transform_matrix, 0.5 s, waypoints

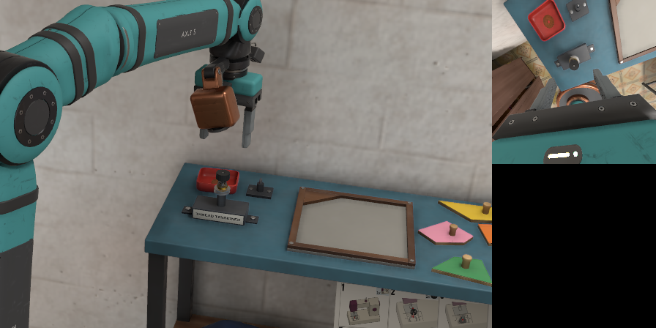R 540 -391 168, 0 -1 -100, -51 -86 1, 70. Camera -778 -137 787, 87 -20 -45, -18 -98 7
matrix: 0.863 -0.506 -0.001 0.540 -0.506 -0.863 -0.006 -0.391 0.002 0.005 -1.000 0.168; gripper: 0.070

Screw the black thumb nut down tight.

done
